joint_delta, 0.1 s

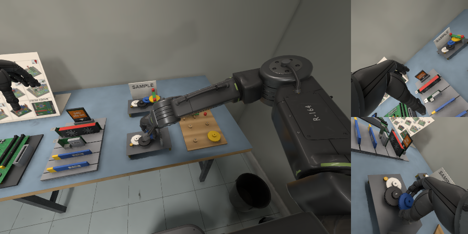R joints 97 26 -112 112 52 -52 70, 484 15 68, 0 0 -100, 83 56 0, 39, tips 13 13 105, 20 64 105, 5 65 106, -8 36 47, -17 34 44. L joints -18 122 31 112 97 -58 43, 500 306 302, 0 0 -100, -100 0 0, 81, tips 13 10 103, 18 -89 104, 3 -90 105, -11 -90 102, -24 -88 86. Torso joints 712. Base. Head -12 47. Camera 131 -15 532, 66 -14 -73, -21 -98 0

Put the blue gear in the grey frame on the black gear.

R491499498497488502504485t501510499i499495499m500495499r500500500l501500500 B500500500 E501499
